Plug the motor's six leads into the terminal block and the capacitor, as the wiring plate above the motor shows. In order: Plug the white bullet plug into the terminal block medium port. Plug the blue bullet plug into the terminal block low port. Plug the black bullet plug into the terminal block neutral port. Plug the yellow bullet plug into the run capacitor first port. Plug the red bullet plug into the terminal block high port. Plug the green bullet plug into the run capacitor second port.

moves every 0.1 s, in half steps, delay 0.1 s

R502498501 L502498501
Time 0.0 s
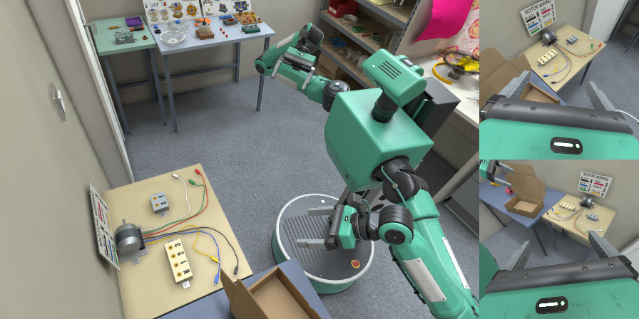C548 R553657482458548423410488542110e546695583 L552676346421556526543520588110e656703292

R502496501 L502496501
R502488501e500490500 L504488501e500490500
R504478501e502480501 L504476501e500480500
R504466501e502470501 L504466501e500468500
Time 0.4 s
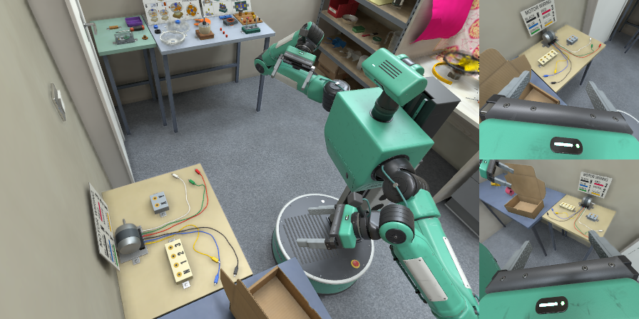C548 R553655482458548423410488542110e545694583 L553674346421556526543520588110e656702292

R504458501e500460500 L501458503e500458500
R501448503e497452497 L502448501e501446498
R501448503e495452496 L502446501e503442497
R502456501e495460496 L502456501e503452499
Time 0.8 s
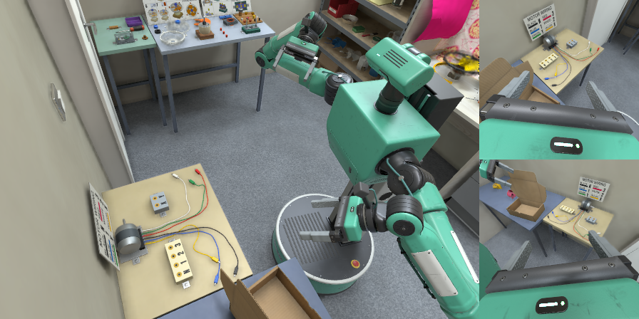C548 R553645482458548423410488542110e545685583 L552664346421556526543520588110e656693291

R502460501e499464497 L502462501e502462501
R502460501e502462501 L502460501e499462502
R504454501e500458500 L504454501e500456500
R504452501e500456500 L504452501e498454499
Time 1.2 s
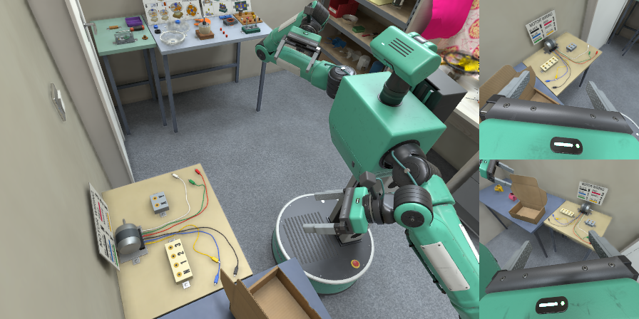C548 R553636482458548423410488542110e545675582 L552655346421556526543520588110e656683291

R502458501e500460500 L502456501e498460499
R502460501e500464500 L502460501e500460500
R502458501e500462500 L502458501e500460500
R504454501e500458500 L504454501e500456500
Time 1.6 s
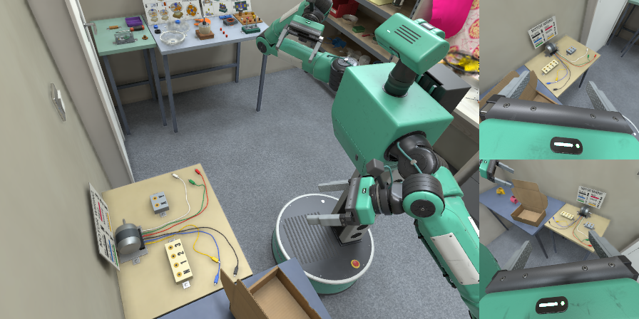C548 R553627482458548423410488542110e545666582 L552646346421556526543520588110e656674291

R503452503e500456500 L504452501e500454500
R503454503e500458500 L504454501e500456500
R502456501e500458500 L502454501e498456499
R502460501e500462500 L502460501e498460499
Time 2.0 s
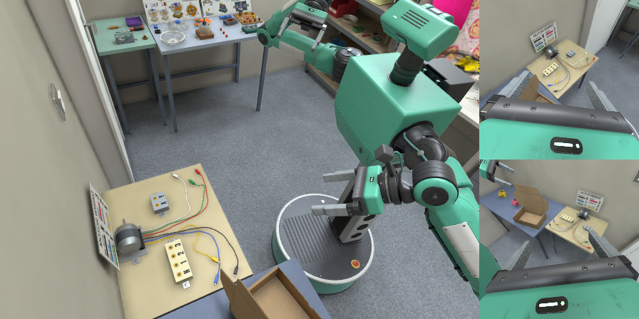C548 R553617482458548423410488542110e545656582 L553636346421556526543520588110e656664291

R502464501e500468500 L502464501e500464500
R502464501e500468500 L504464501e499468502
R504468501e505470504 L504468501e495474502
R504478501e505480504 L504478501e496484500
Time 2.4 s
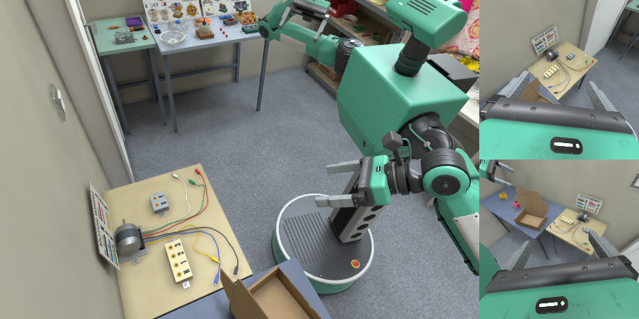C548 R553608482458548423410488542110e545646583 L552627346421556526543520588110e656655291

R504488501e502490501 L501488503e498490499
hold
hold
hold
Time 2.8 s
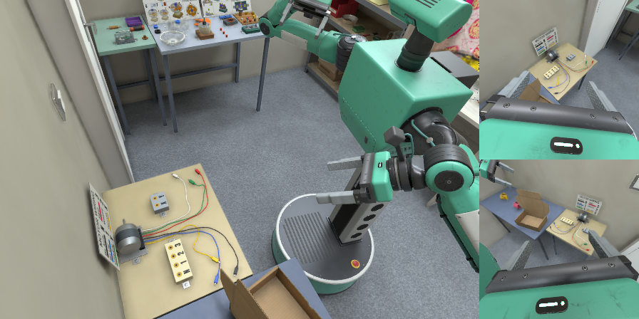C548 R553607482458548423410488542110e546645583 L552626346421556526543520588110e656653292

hold
B502499501
R501498503 B509495507
L502498501 B521487516
B534480526
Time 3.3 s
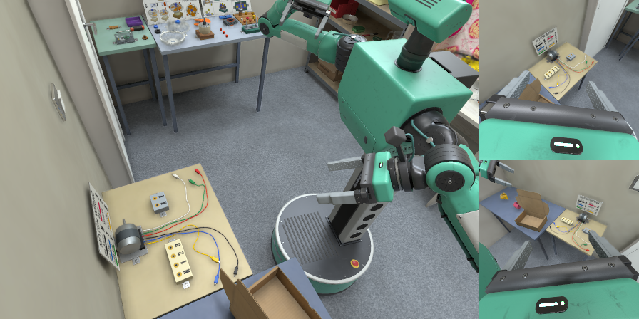C548 R552607482458548423410488541110e543645583 L553626346421555525542520589110e655653292

B543475533
B549473536
B549473536
B545475535
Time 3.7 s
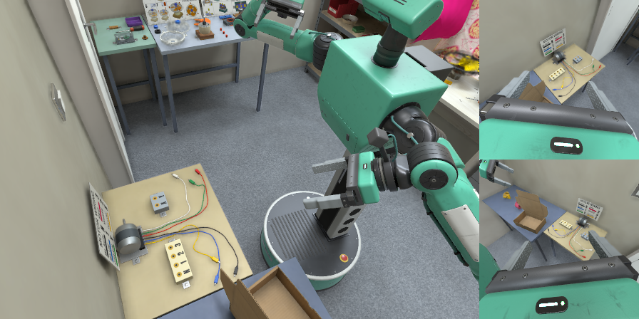C548 R529607478466548419406489533110e512645578 L542626343419556517534520592110e651653298

B537479529
B526485520
B513492510
hold
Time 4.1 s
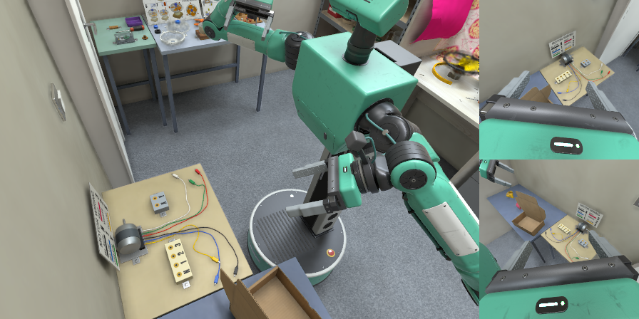C548 R509607472473548417404489525110e484645570 L533626339418556510526520595110e646654304

hold
hold
hold
hold
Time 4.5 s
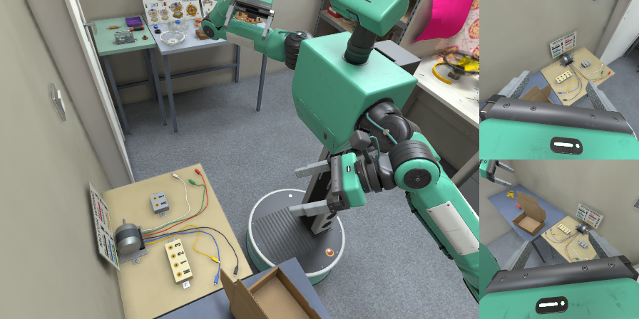C548 R510607472473548417404488524110e482645570 L535625339417555510525520595110e646653304

hold
hold
hold
hold
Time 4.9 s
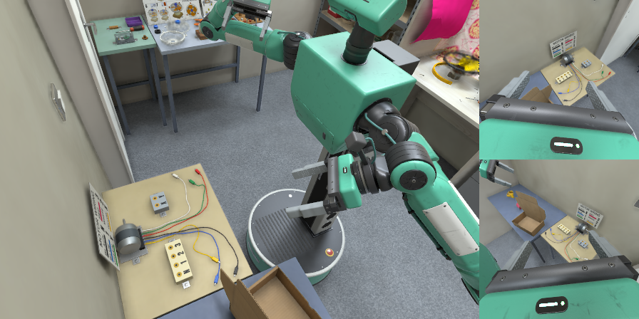C548 R509607472473548417404488524110e482645570 L534626338418556510525520595110e646653304

hold
L499500502
L496500510506504501500
L489502521515508502500e489512498
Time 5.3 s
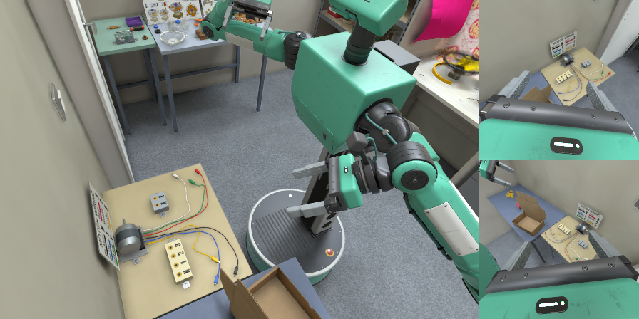C548 R509607472473548417404488524110e482645570 L534626338417556510525520595110e646653304

L480504532525514506500e481518500
L471502543534518507500e478526498
L463498552544522508500e468534499
L457492558555524510500e462542500
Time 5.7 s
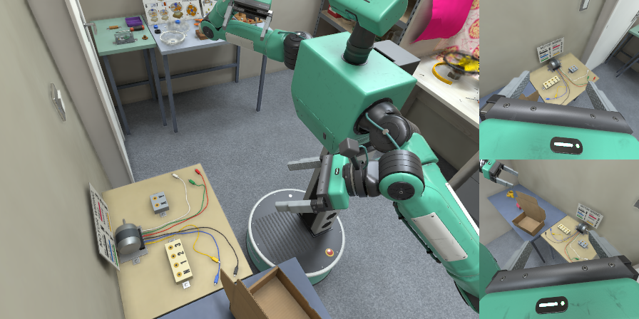C548 R509607472473548417404488524110e482645570 L529627345418550527534504594110e642657304

L453486561564526511500e454550502
L450476558571524511500e446554504
L443468554581522510500e438558509
L434466542588520505500e433560513
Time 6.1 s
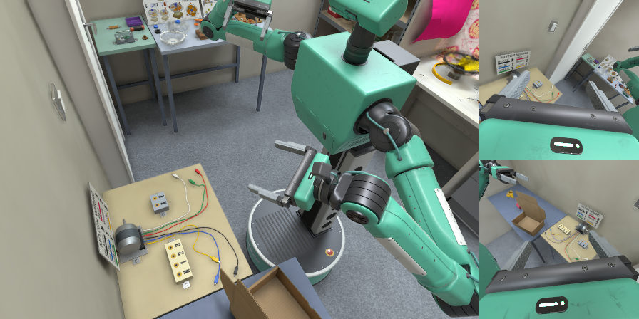C548 R509607472473548417404488524110e482645570 L519624358423523560551466579110e633667304

L422468527594516499500e426560518
L408478512601510492500e420560523
L394494500602504483500e414560529
L378518493601500473500e410558536
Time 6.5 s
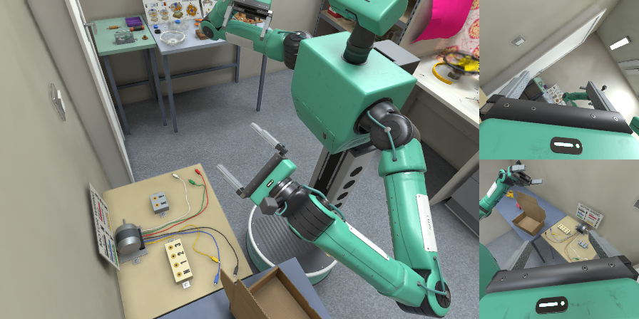C548 R509607472473548417404488524110e482645570 L501618364431476568557424531110e617679308

L365546494600498463500e407552541
L355580507595496453500
L356614528587496443500
L362644556579496433500e406536557
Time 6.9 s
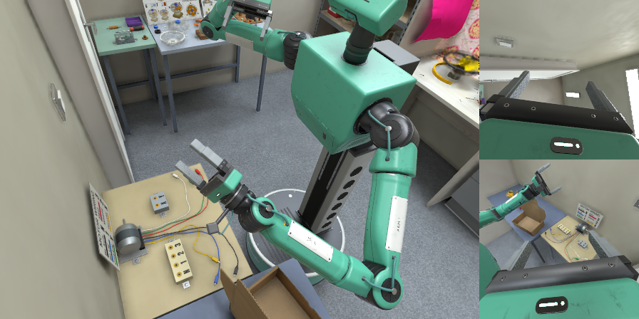C548 R509607472473548417404488524110e482645570 L472628364420455539534412468110e597691317

L378670584567496426500e408530561
L403682612555498421500e413522561
L431684631547500421500e416516563
L461676640539502421500e420510566
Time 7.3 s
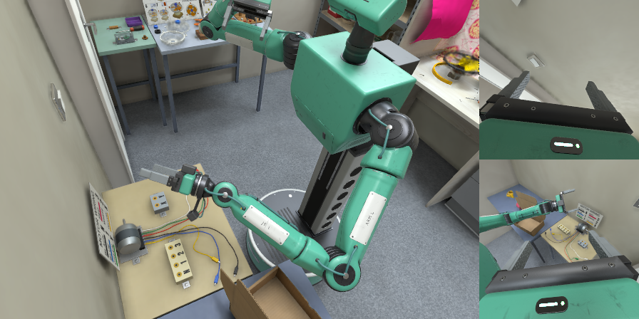C548 R509607472473548417404488524110e482644570 L445663381403489521492433426110e577698330

L488656638530502425500e428506564
L509636635525502429500e432502564
L526614626521502435500e441500562
L536592614515502441500e448498557
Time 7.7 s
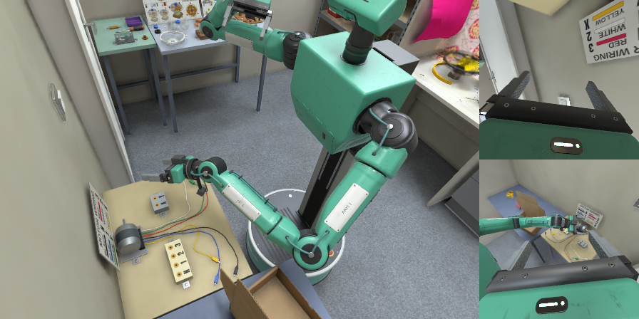C548 R509607472473548417404488524110e482644570 L440701415413542526460472413110e559701348

L543576602511504448500e456496553
L545558584506504457500e463496545
L542544568503504464500e470496538
L536530553502502473500e477496530
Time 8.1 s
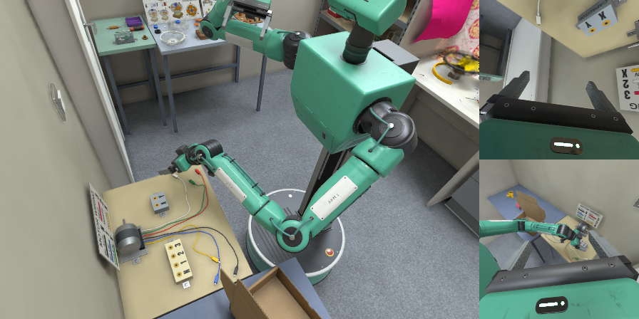C548 R509607472473548417404488524110e482644570 L448716434432566531453492412110e552701356

L524518534500502481500
L516510517
L509502505
hold
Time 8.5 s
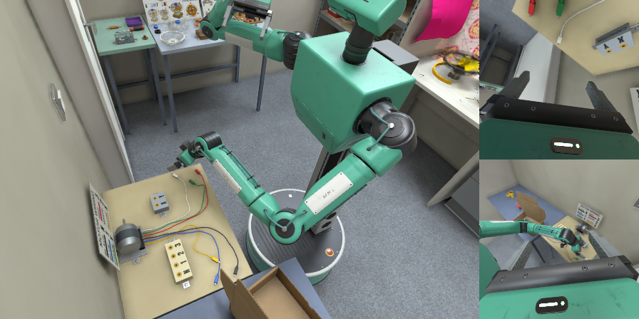C548 R509607472473548417404488524110e482644570 L453721443443576532451499413110e549700361

hold
hold
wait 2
L504496498
hold
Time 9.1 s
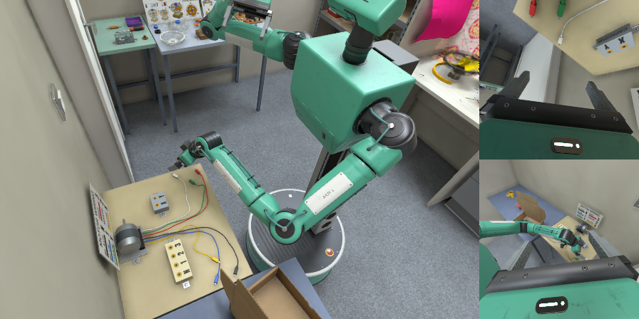C548 R509607472473548417404488524110e482644570 L453721443443576532451499413110e549701361

L504496498
hold
hold
L502500501500500500460
L498508503500500500460
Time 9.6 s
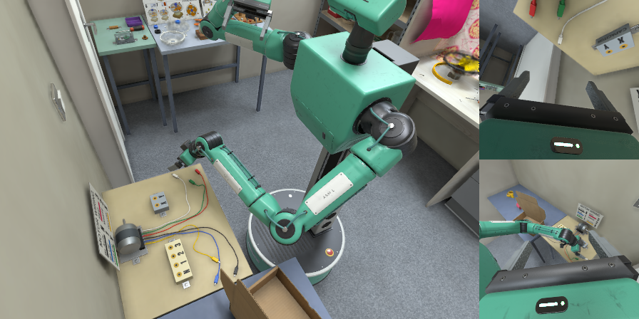C548 R509607472473548417404488524110e482644570 L454721443443576532451499413108e549700361

L493522507500502500460
L486544515500504500460
L478564520500504500465
L475574522500504500500
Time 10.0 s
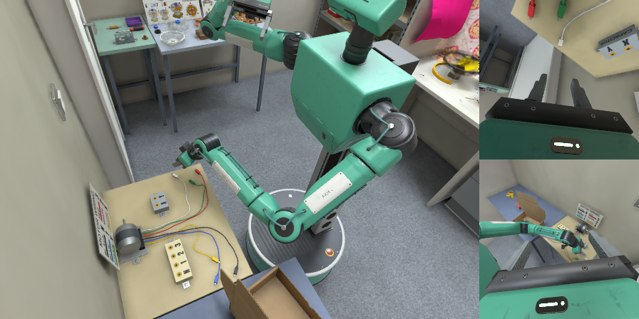C548 R509607472473548417404488524110e482644570 L451728445444576533449500414025e549703365

L476572520500506500500
L483552516
L490530508500502500500
L498512503
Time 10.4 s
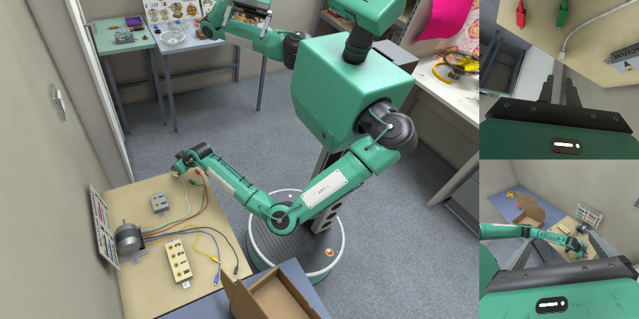C548 R508607472473548417404488524110e482644570 L446741449445576535447500415022e548705370

hold
hold
hold
L501510498
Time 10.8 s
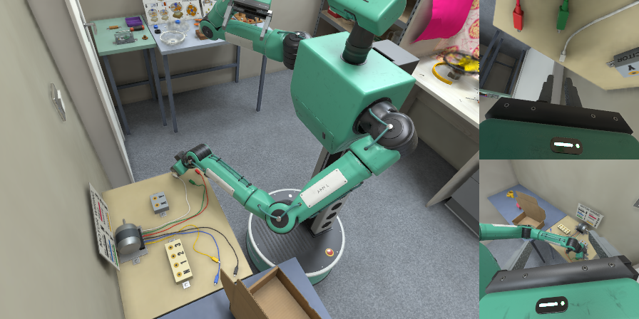C548 R509607472473548417404488524110e482644569 L445743450445576535446500416022e548705372

L501526498
L503540499
L503546499
L503540499
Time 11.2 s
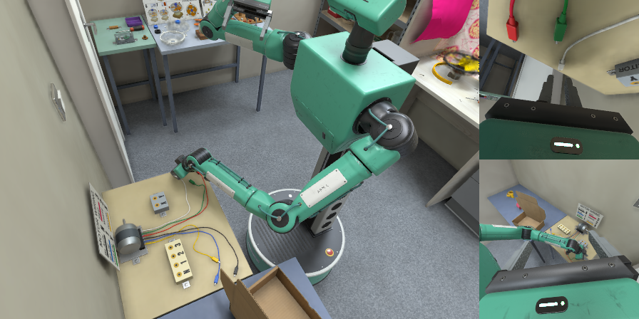C548 R509607472473548417404488524110e482644570 L445750450445576535446500416022e549706373

L504530498
L503520499
L503514499e495496504
L503506499
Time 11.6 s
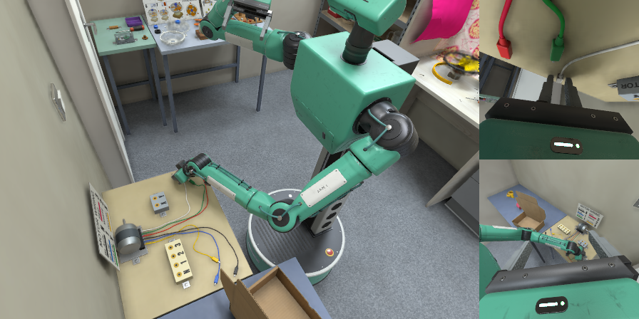C548 R509607472473548417404488524110e482644570 L445757450445576535446500416022e550708375

hold
hold
hold
L503498499500500500478
hold
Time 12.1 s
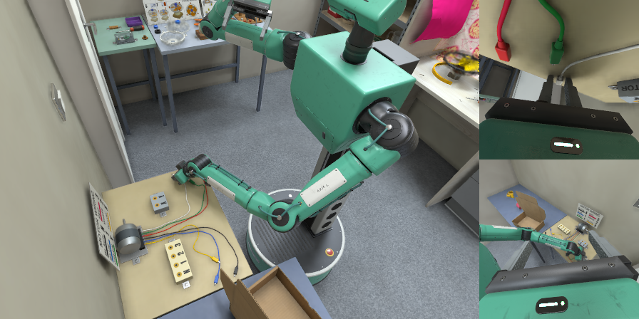C548 R509607472473548417404488524110e482644570 L445757450445576535446500416022e550708375

hold
hold
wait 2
L504486498
L507472493498502499500
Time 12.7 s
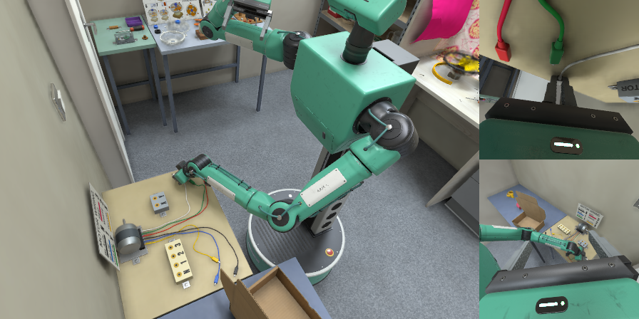C548 R509607472473548417404488524110e482644570 L445757450445576535446500416010e550708375

L513458482493506500500
L521452473487512502500
L523458470480518502500
L522470471475524503500
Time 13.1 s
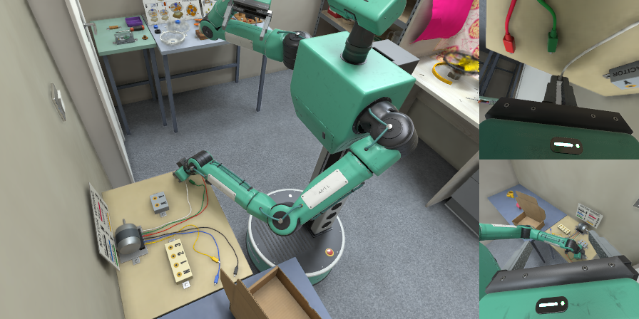C548 R509607472473548417404488524110e482644570 L448750446447578533442495418010e550705369

L521476470472526504500
L523480467471526501500
L525482464473524502500
L526482462473524502500
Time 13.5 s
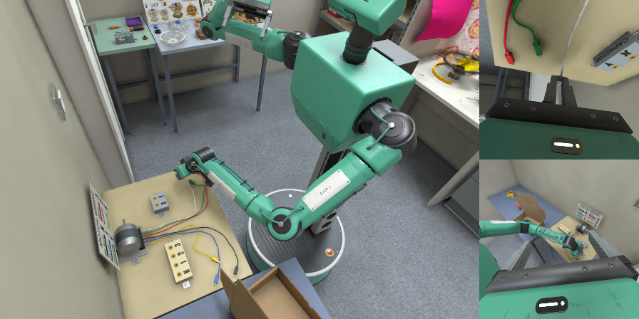C548 R509607472473548417404488524110e482644570 L453744439451583525427477436010e547697359

L527484460472526504500
L526486457472526504500
L526488455473524502500
L527488453471524501500
